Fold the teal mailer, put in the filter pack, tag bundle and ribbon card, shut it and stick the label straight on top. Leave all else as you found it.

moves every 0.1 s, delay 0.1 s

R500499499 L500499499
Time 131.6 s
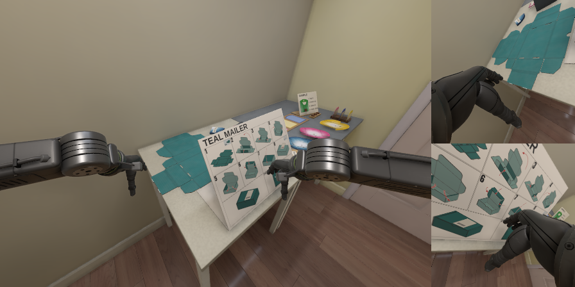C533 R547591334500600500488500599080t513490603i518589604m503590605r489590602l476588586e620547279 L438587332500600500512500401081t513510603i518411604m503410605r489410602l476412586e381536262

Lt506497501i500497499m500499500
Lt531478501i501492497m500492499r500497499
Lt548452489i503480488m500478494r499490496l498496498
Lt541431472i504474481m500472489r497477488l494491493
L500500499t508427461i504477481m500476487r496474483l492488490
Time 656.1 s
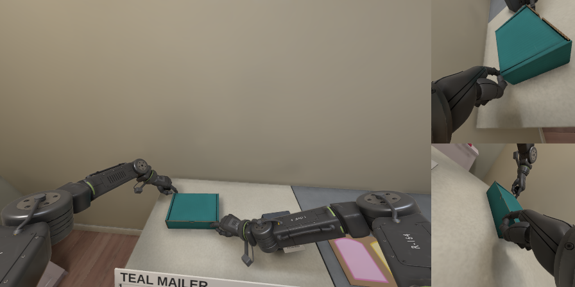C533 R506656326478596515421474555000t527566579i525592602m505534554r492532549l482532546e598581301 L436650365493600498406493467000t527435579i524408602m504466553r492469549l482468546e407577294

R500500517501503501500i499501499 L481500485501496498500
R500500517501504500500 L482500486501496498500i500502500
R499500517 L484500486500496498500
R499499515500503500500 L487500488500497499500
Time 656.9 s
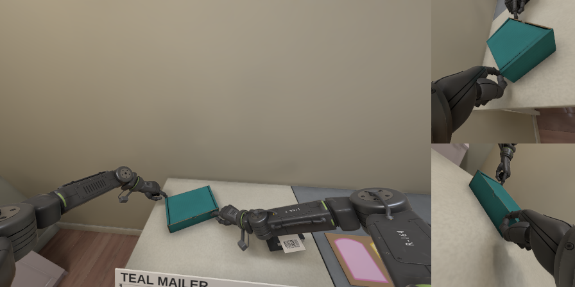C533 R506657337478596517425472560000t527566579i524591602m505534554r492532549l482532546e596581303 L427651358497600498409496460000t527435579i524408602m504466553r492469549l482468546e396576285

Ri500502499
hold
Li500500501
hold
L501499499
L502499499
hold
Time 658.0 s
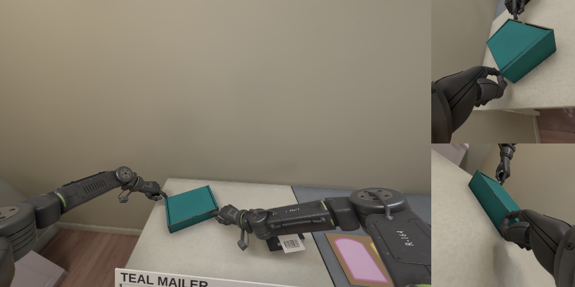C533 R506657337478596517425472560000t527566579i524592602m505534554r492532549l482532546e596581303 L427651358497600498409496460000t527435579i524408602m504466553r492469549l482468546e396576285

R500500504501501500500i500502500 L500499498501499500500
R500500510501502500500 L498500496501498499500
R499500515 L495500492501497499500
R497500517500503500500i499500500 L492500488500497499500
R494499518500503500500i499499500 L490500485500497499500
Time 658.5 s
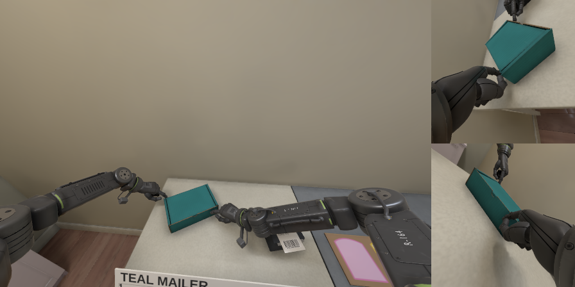C533 R506657340478596518426471561000t527566579i525593603m505534554r492532549l482532546e595581303 L426651357497600499409497458000t527435579i524408602m504466553r492469549l482468546e394576283

R493499519501504501500 L489500483501496498500i501500500e486496487
R491499521501503501500 L489500481501496498500
R490500521501503501500i500503499 L489500481501495498500
R489500521501503500500i500503498 L491500481501496498500
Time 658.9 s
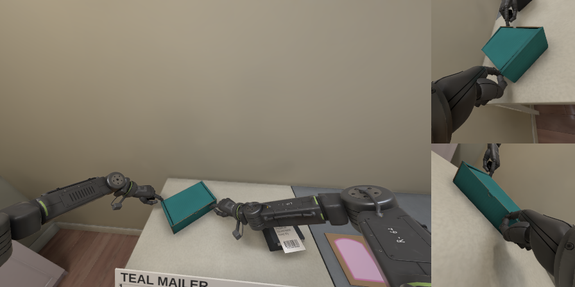C533 R503657346478596519428471563000t527566579i524590603m505534554r492532549l482532546e591582305 L423651352499600500411499454000t527435579i524407602m504466553r492469549l482468546e389575278

R489500521501504500500i500503498e481500511 L492501481501496498500i501500500
R488499520501504500500i500504498e480500511 L494500482501496498500
R488499518501504501500e482500509 L495500484500496499500
R489500515i501504499e484502507 L497499486500497499500
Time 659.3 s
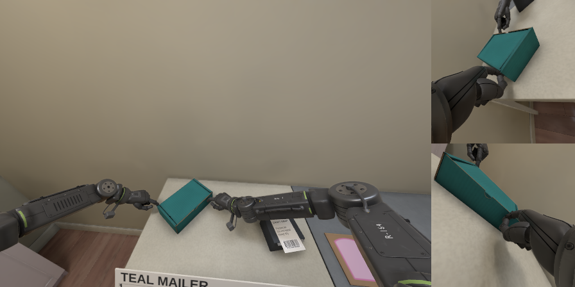C533 R499657354478595521431470566000t527566579i524591602m505534554r492532549l482532546e585582309 L420652346501600501414502449000t527435579i524408602m504466553r492469549l482468546e384574272

R491500512501502501500 L498499489500497499500
R494500508 L500499492
R497499503500501500500
hold
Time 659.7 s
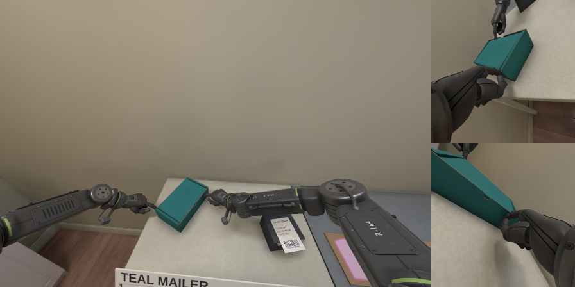C533 R496657359478595522433469567000t527566579i524594601m505534554r492532549l482532546e581583311 L419652342502600502416503446000t527435579i525408602m504466553r492469549l482468546e382573268

Ri501501499 Li499500500
Ri501500500
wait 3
R502500500i500499500
hold
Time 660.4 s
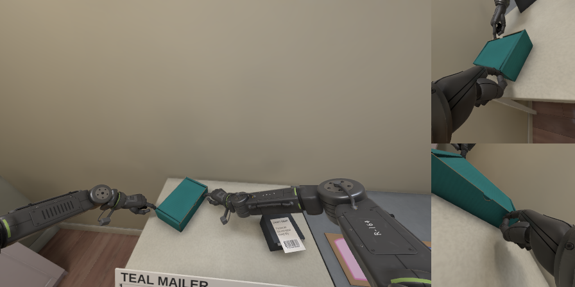C533 R496657359478595522433469568000t527566579i525593602m505534554r492532549l482532546e580582311 L419652342503600501416503446000t527435579i524408602m504466553r492469549l482468546e382573268

hold
R501499499
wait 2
R507487496 L495486501
R513475493 L491472501
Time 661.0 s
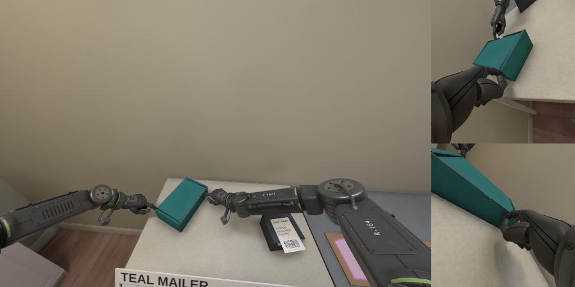C533 R496656359478595522433469568000t527566579i525592602m505534554r492532549l482532546e581582311 L419651342503600501416503446000t527435579i524408602m504466553r492469549l482468546e382573267

R517459491501500501500 L494456497501497500500
R516452490502500502500 L504449490501494499500
R514453490507501506500e529483487 L518447483502489498500e485471479
R513460491511502511500 L528448479502486498500i501500500e488471477
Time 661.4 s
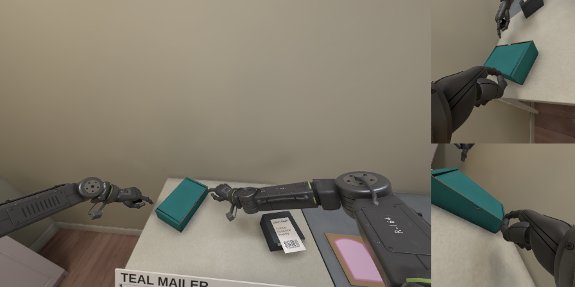C533 R501644357477595524434467567000t527566579i525592602m505534554r492532549l482532546e588575310 L418638341503600503418504442000t527435579i524408602m504466553r492469549l482468546e379567263

R512466493514502514500 L536449477502484497500
R512470494515502514500 L539450476502483497500
R509478496511502510500 L540450476502482497500
L537453478502483497500
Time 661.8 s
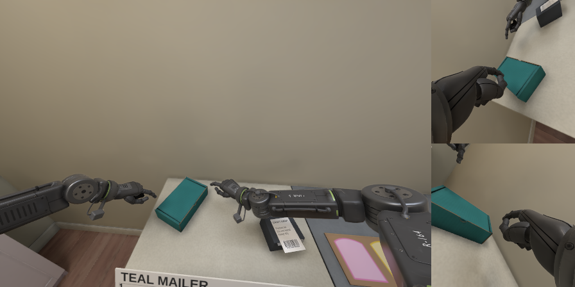C533 R504632355465586538441448562000t527566579i525592602m505534554r492532549l482532546e598577302 L430620334504600506430508429000t527435579i525408602m504466553r492469549l482468546e375558255

L525467484501488497500
R500500500501500501500 L513483492500493498500
hold
hold
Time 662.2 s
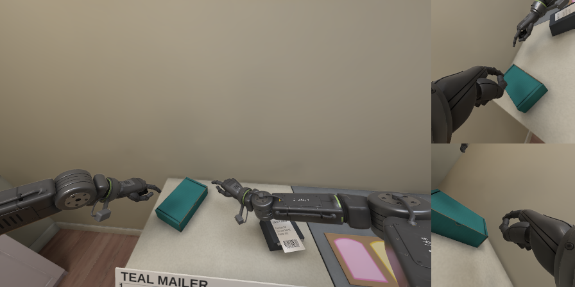C533 R505630355462583541444444561000t527566579i525592602m505534554r492532549l482532546e601580300 L438610329506599509441510420000t527435579i525408602m504466553r492469549l482468546e374555251

hold
hold
R500501497499499500500
R499505494498497498500
R498510488496494496500e500503499
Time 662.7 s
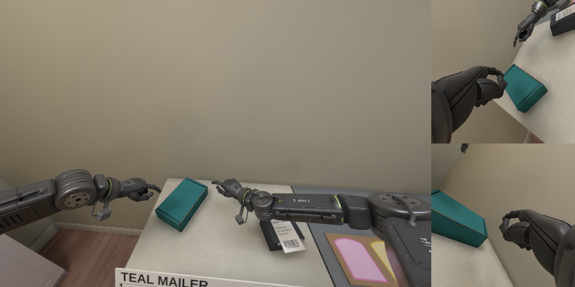C533 R505631355462583540443445561000t527566579i525592602m505534554r492532549l482532546e601580299 L438610329506599508441510420000t527435579i525408602m504466553r492469549l482468546e374555251

R496515481494491495500e501506497
R493517473492486495500e502511494
R490517466491482497500e502510494
R487512462492479500500e502512493
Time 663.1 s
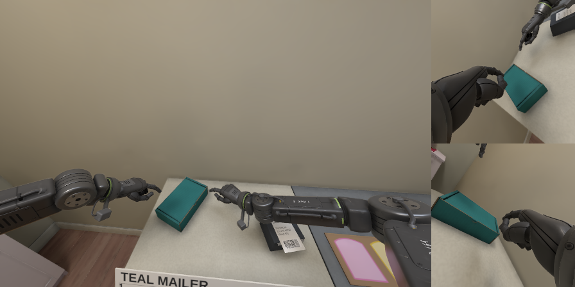C533 R503636348463588530433452557000t527566579i525592602m505534554r492532549l482532546e601581298 L438610329506599508441510420000t527435579i525408602m504466553r492469549l482468546e374555251

R484505459494477505500e502513492
R481495461497477511500e503514490
R481485466502480517500e502514490
R483474476506486523500e503514489
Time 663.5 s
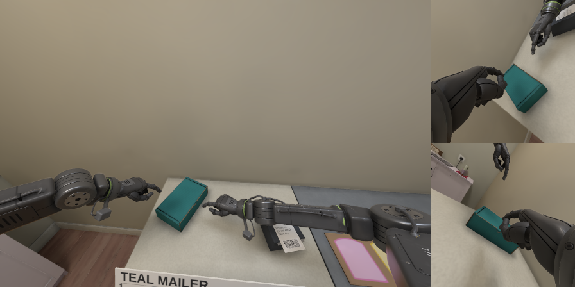C533 R497637334452587513423451541000t527566579i525592602m505534554r492532549l482532546e602586295 L438610329506599508441510420000t527435579i525408602m504466553r492469549l482468546e374555251

R487468487510493526500e503514489
R494464502513503527500e503513488
R503465516516512525500e503512488
R512470526515520521500e503511488
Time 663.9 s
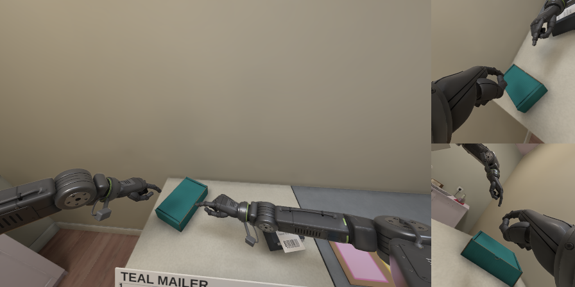C533 R492626331428567517438427529000t527566579i525592602m505534554r492532549l482532546e604591291 L438610329506599508441510420000t527435579i525408602m504466553r492469549l482468546e374555251

R521479532514526515500e503511488
R527487534511529509500e503510489
R530495533508529503500e502509490
R529502528505526500500
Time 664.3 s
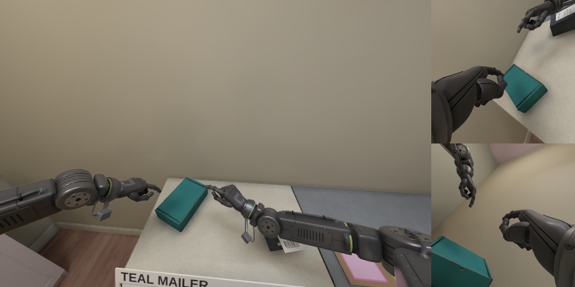C533 R499618343428550548461413532000t527566579i525592602m505534554r492532549l482532546e605594287 L438610329506599508441510420000t527435579i525408602m504466553r492469549l482468546e374555251

R526505522502522497500
R520506515501516497500
R513504508500510497500
R506502503
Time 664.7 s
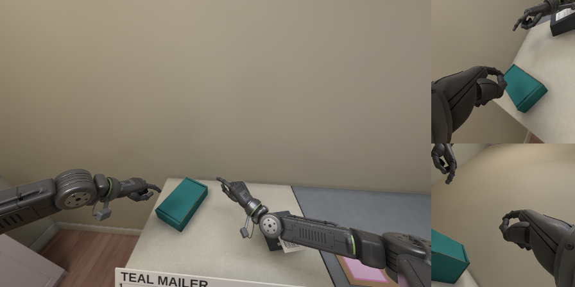C533 R508620351443550565468413538000t527566579i525592602m505534554r492532549l482532546e606596284 L438610329506599508441510420000t527435579i525408602m504466553r492469549l482468546e374555251

hold
hold
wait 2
Rt500499501i499500501
Rt500491510i497499501m500500501
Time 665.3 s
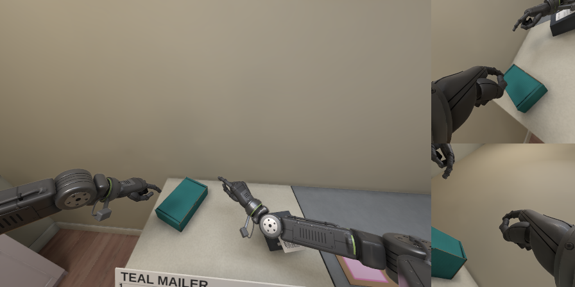C533 R509620352445550566468414539000t527566579i525592602m505534554r492532549l482532546e606596284 L438610329506599508441510420000t527435579i525408602m504466553r492469549l482468546e374555252

Rt497472522i493498501m500500503r500500501
Rt491443525i492497501m500501506r500501503l500500501
Rt489442516i493497501r500502505l501500501
Rt489451502i495498501m501501504r500502505l501501503
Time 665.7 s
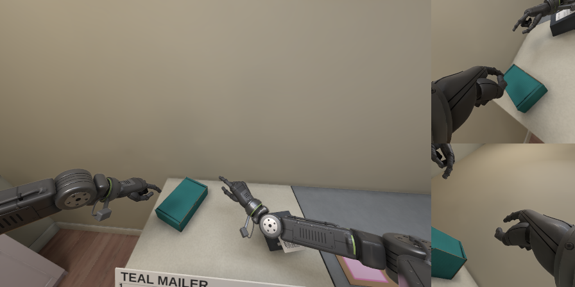C533 R509620352445550566468414539011t524539601i518591603m505534557r492532551l482532546e606596284 L438610329506599508441510420000t527435579i525408602m504466553r492469549l482468546e374555251

Rt493473496m500502504
Rl500501502
hold
Rl500500501
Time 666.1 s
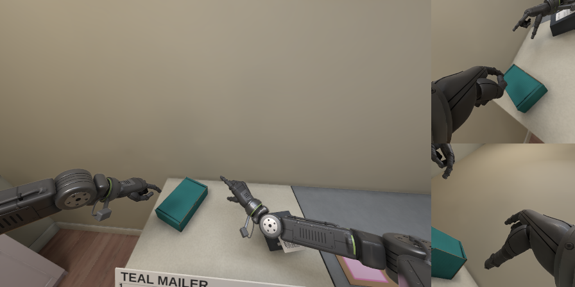C533 R509620352445550566468414539059t514491604i513589604m505536562r492534555l482533549e606596284 L438610329506599508441510420000t527435579i525408602m504466553r492469549l482468546e374555251

Lt501500500i500499500
Lt506497500i500493497m500502508r500500502
Lt514491497i499484491m500493534r500501519l500502506
Lt517485491i498480486m500453552r497477547l496493531
Lt513483485i498481484m499412528r494429542l488460541
